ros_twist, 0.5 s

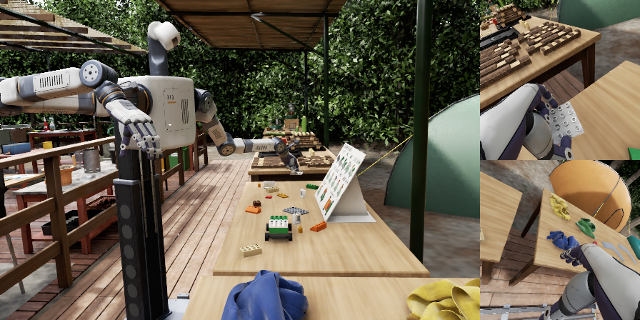R 359 -451 356, 0 0 -100, 100 0 0, 96, tips 15 -12 123, 21 106 124, 4 106 125, -13 107 122, -28 104 102. L 289 858 63, 36 6 -93, 16 -99 0, 35, tips 16 -12 111, 15 -81 113, 6 -44 64, -10 -41 57, -22 -41 52. Base. Camera 1022 -1123 468, -48 86 -15, 87 48 -4

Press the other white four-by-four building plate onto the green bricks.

right_twist: {linear: {x: 0.000, y: 0.000, z: 0.000}, angular: {x: 0.00, y: 0.00, z: 0.00}}
right_gripper: {position: 0.096}
right_thumb: {thumb_x: 0.000, thumb_y: 0.000, thumb_z: 0.000}
right_index: {index_x: 0.000, index_y: 0.000, index_z: 0.000}
right_middle: {middle_x: 0.000, middle_y: 0.000, middle_z: 0.000}
right_ring: {ring_x: 0.000, ring_y: 0.000, ring_z: 0.000}
right_little: {little_x: 0.000, little_y: 0.000, little_z: 0.000}
left_twist: {linear: {x: 0.023, y: -0.086, z: 0.003}, angular: {x: 0.00, y: 0.00, z: -0.15}}
left_gripper: {position: 0.021}
left_thumb: {thumb_x: 0.000, thumb_y: 0.000, thumb_z: 0.000}
left_index: {index_x: 0.000, index_y: 0.000, index_z: 0.000}
left_middle: {middle_x: 0.000, middle_y: -0.002, middle_z: -0.003}
left_ring: {ring_x: 0.000, ring_y: -0.002, ring_z: -0.002}
left_little: {little_x: 0.000, little_y: 0.000, little_z: 0.000}
cmd_vel: {linear: {x: 0.000, y: 0.000}, angular: {z: 0.000}}
